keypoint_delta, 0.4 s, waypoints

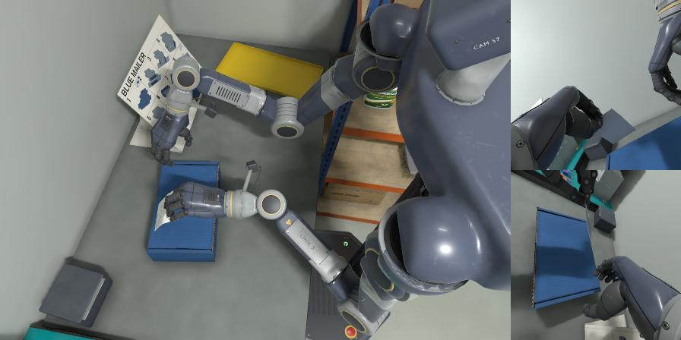R -206 814 556, 7 99 8, -63 10 -77, 59, tips 15 10 124, 21 84 125, 4 84 125, -13 85 121, -28 87 110. L -187 753 366, -76 65 3, 65 76 -2, 0, tips 15 -41 123, 20 -51 125, 4 -51 125, -12 -45 120, -27 -49 109. Base. Camera 1760, 1 85 52, 100 -1 0

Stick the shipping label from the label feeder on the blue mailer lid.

R502499500496502501495500501t499500500m500500500r500500500l500500500 L511531571498498498498498498t502483493i500512495m500505497r500500501l500500500 B500500500
